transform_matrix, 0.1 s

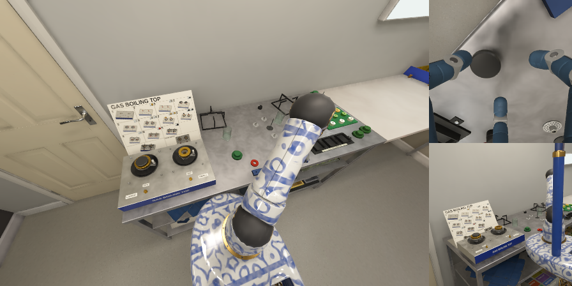R 311 -436 918, 0 1 -100, 96 29 0, 70, tips 0 -43 147, 37 21 146, -37 21 146. Base. Camera 13 127 1596, 61 -19 -77, -31 -95 0
matrix: -0.286 0.958 -0.002 0.311 0.958 0.286 0.009 -0.436 0.010 0.001 -1.000 0.918; gripper: 0.070; thumb: 0.000 -0.043 0.147; index: 0.037 0.021 0.146; middle: -0.037 0.021 0.146
base: 0.000 0.000 0.000

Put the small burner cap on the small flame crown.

matrix: -0.285 0.959 0.001 0.308 0.959 0.285 0.000 -0.457 0.000 0.001 -1.000 0.904; thumb: 0.000 -0.043 0.146; index: 0.037 0.022 0.146; middle: -0.038 0.022 0.146
